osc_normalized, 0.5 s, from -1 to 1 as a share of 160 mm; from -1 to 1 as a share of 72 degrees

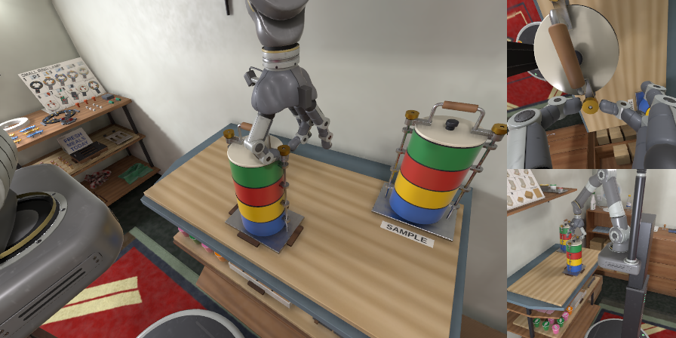R 466 -188 290, 0 0 -100, 95 -31 0, 27, tips 0 -28 158, 30 94 177, 0 23 160, -30 95 176. Base. Camera 114 -411 582, 58 52 -62, 60 -79 -11

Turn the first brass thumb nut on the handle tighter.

[0.002, 0.007, -0.002, 0.000, 0.000, 0.417, 0.94, 0.000, 0.117, -0.051, 0.000, 0.104, -0.053, 0.000, -0.149, -0.072, 0.000, 0.119, -0.057, 0.000, 0.000, 0.000]
